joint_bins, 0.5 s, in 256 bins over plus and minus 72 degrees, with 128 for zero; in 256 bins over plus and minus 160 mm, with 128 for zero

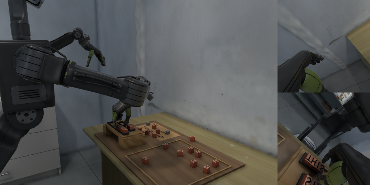R joints 69 21 -81 78 109 -102 -125, 393 -64 99, -5 17 -98, -100 -1 5, 18, tips 15 24 124, 15 69 125, 6 44 71, -10 40 65, -21 39 59. L joints 84 79 -56 106 77 -85 30, 462 420 354, -1 0 -100, -100 -9 1, 96, tips 15 12 123, 21 -106 124, 4 -106 125, -13 -107 122, -28 -104 102. Torso joints 407. Base. Camera -33 -952 462, 50 84 -20, 86 -52 -1

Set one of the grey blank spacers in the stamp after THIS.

130 129 131 129 131 128 134 55 128 126 128 128 130 128 128 128 130 128 128 129 128 128 128 128 128 128 128 128 128 128 255 128 128 128 128 128 128 128 128 128 128 128 128 128 128 128 128 128 128 128
